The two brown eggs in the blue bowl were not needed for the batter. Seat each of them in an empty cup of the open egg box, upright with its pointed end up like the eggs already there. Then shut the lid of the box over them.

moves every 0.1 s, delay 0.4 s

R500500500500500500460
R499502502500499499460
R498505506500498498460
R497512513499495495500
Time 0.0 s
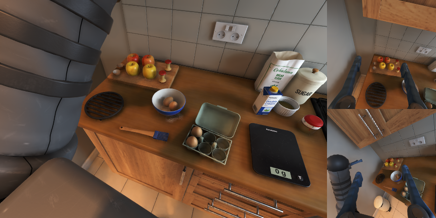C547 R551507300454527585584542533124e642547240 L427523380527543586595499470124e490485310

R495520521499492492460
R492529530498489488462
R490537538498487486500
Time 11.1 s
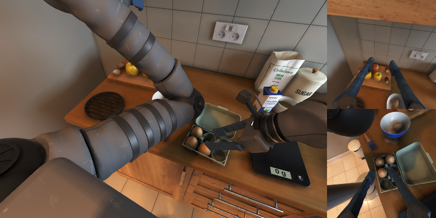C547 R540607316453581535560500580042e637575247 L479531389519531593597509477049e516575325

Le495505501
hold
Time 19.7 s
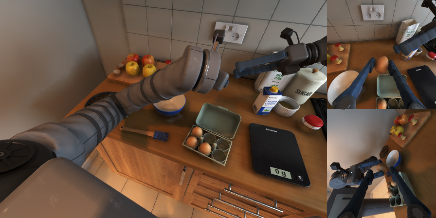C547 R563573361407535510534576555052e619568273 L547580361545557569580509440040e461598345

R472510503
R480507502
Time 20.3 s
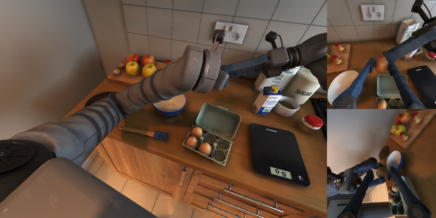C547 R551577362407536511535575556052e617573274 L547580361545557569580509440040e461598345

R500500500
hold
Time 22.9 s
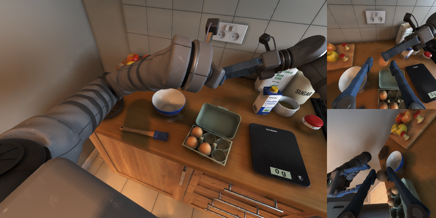C547 R547579362408537511536573558034e616575274 L538571354545555570581509442055e455581352

R498519480514492483500 L466502542506491498500
R498520479514492483500 L473501531505493498500
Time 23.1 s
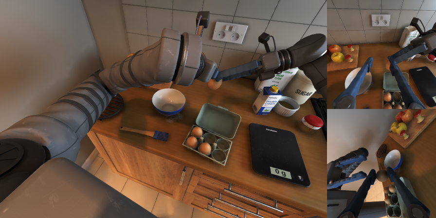C547 R547581360410543510539567563034e617574273 L533568359542554573583510445055e450581352

R498521477514492483500 L483500519503495499500
R497523474514492483500 L491500509
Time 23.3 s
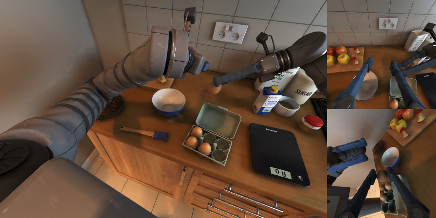C547 R547583357414550510542558570034e619573272 L527568368539551577586510450055e444587350

R497526471514492483500
R496529468514492483500
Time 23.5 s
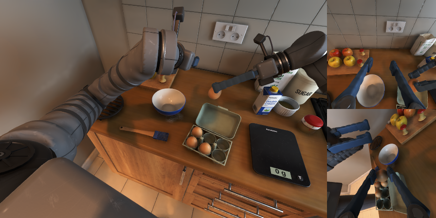C547 R546587354419558511544547576034e622572270 L520569376535548580589510455055e440593347

R496532465513492484500
R495533463511493486500
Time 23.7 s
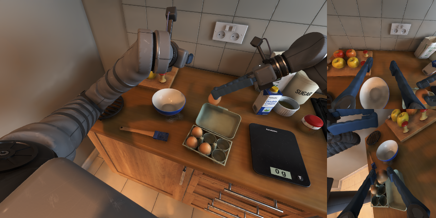C547 R546590350425565513545536582034e624571267 L517569380533546582590510458055e437596345

R495529467509495490500
R496523474506496493500
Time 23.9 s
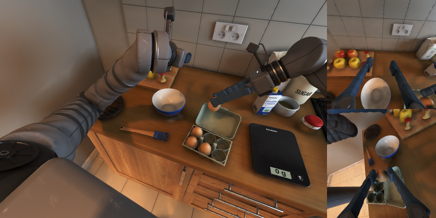C547 R545594346431571515544524586034e627571264 L516569381532545583590511459055e437597345

R498515483
hold
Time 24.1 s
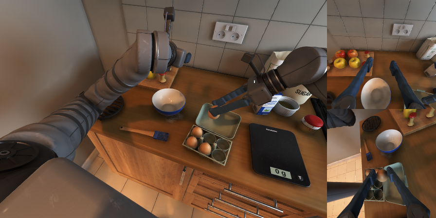C547 R545600340438576518542513590034e629572261 L516569381532545583591511459055e437597345

hold
hold
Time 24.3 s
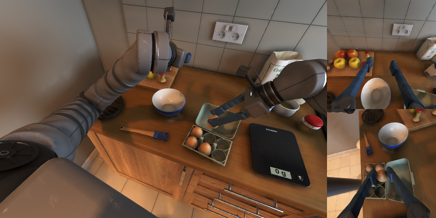C547 R544605334443579521540504592034e632573257 L516569381532545583591511459055e437597345

hold
R499504499500498499500
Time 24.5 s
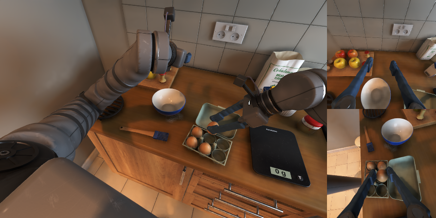C547 R543608330445580522538500592034e633574254 L516569381532545583591511459055e437596345

R499510498500495499500
R499518497500493499500
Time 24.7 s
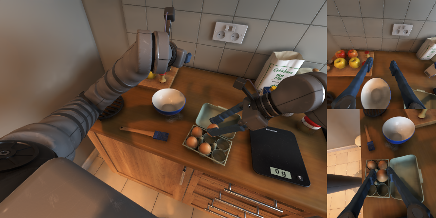C547 R543609329445581522538500593034e633575254 L516569381532545583591511459055e437596345

R499524497500493500500
R499525497500495500500
R499523498
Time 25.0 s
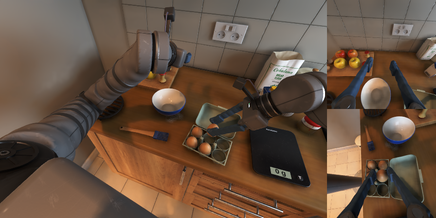C547 R543609329445581522538500593034e633575254 L516569381532545583591511459055e437596345

R500516500
R500511500
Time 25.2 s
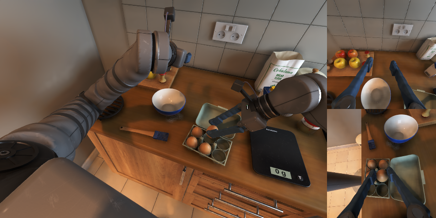C547 R543612329445581520534500594034e633575254 L516569381532545583591511459055e437596345

hold
hold
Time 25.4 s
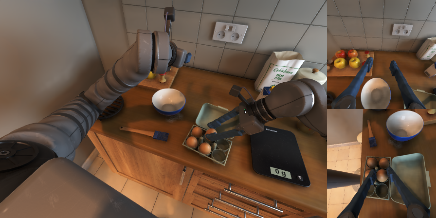C547 R543616328444581517530500595034e632577254 L516569381532545583591511459055e437596345

hold
R500500500500500500506
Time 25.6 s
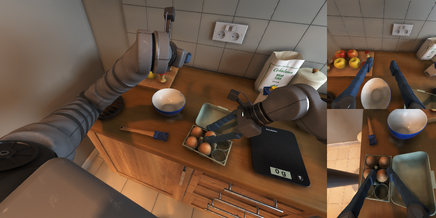C547 R543620328444581517530500596034e632579253 L516569381532545583591511459055e437596345

hold
hold
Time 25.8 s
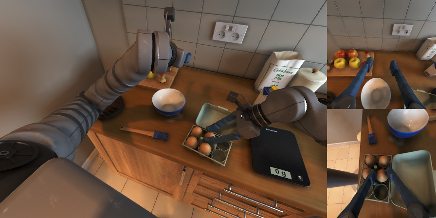C547 R543621328444581517530500595034e632580253 L516569381532545583591511459055e437596345

hold
hold
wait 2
